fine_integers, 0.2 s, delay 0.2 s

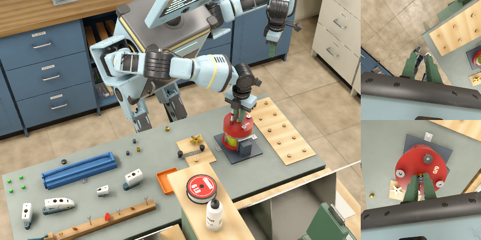R 506 8 141, 0 0 -100, 97 25 0, 13. L 368 327 220, 0 0 -100, 47 -88 0, 23. Base. Camera 1381 -948 1424, -56 43 -71, 62 78 -2
50643,839,14128,19251,24799,1,1279,36765,32741,22025,-30467,-7561,22,2283,0,0,0

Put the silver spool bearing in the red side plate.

50639,840,14127,19248,24802,-2,2779,36760,32732,22028,-30463,-7569,21,2283,1,2,1
